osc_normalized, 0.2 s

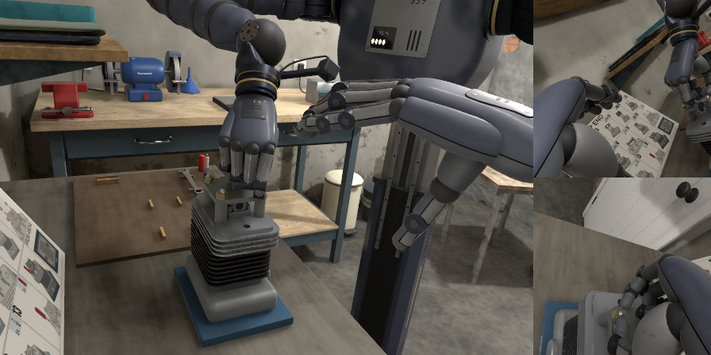R 494 -2 1054, -1 0 -100, 79 61 -1, 1, tips 17 35 106, 19 58 108, 7 44 69, -9 40 61, -21 39 56. L 594 196 1165, 3 -65 -76, -4 76 -65, 96, tips 15 12 123, 21 -106 124, 4 -107 125, -13 -107 121, -28 -103 103. Base. Camera 895 335 1286, -72 -58 -36, -65 76 7

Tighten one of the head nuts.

[0.000, -0.008, -0.002, -0.006, -0.010, -0.261, 1.00, 0.001, -0.010, 0.003, 0.000, 0.000, 0.000, 0.000, 0.000, -0.012, -0.006, -0.001, -0.016, 0.000, 0.000, 0.000, 0.000, 0.000, 0.000, 0.000, 0.000, 0.000, -1.00, 0.000, 0.000, 0.000, 0.000, 0.000, 0.000, 0.000, 0.000, 0.000, 0.000, 0.000, 0.000, 0.000, 0.000, 0.000, 0.000, 0.000, 0.000]
